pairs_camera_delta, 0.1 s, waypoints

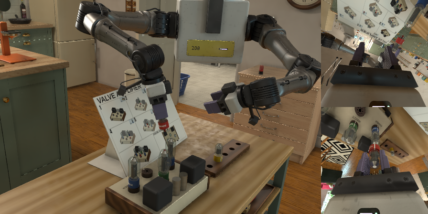R 0 18 967, 21 92 34, -14 -32 94, 27. L 167 -13 989, -73 17 66, -49 54 -68, 47. Base. Camera 602, 4 -94 -34

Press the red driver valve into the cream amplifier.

R: position x=-27 y=+45 z=-18 rotation rx=+3.2 ry=+22.0 rz=+19.0 grip=-27 | L: position x=-1 y=+0 z=+1 rotation rx=+0.3 ry=+0.0 rz=-0.3 | base forward=+0 left=+0 turn_left=+0.0
